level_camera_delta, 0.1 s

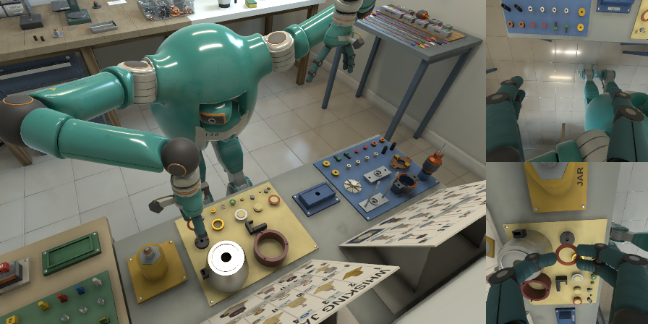R -112 608 369, 0 100 0, -47 0 88, 26, tips 0 -23 129, 12 20 130, -12 20 130. L 273 435 803, 0 100 0, -89 0 -46, 126, tips 0 75 145, 12 -74 147, -12 -74 147. Base. Camera 709, 1 72 69, 100 -1 0

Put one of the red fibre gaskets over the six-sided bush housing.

R459483471500500501485t500503499i500498499m500497499 L500500500
